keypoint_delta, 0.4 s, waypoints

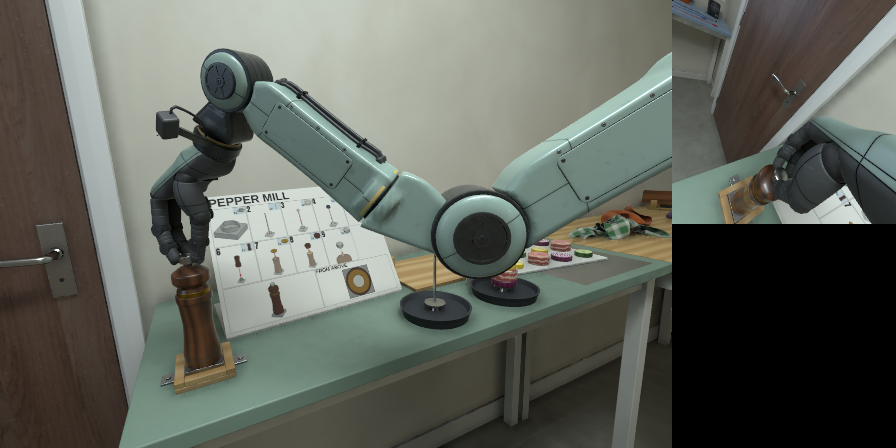R -235 123 485, -1 100 0, -85 -1 52, 13, tips 17 40 148, 32 73 150, 8 71 149, -13 52 68. Base. Camera 325, -1 19 98, 100 6 0

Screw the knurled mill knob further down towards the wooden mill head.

R499510500491499506514500495t508531487i496483494m499485493r500500500
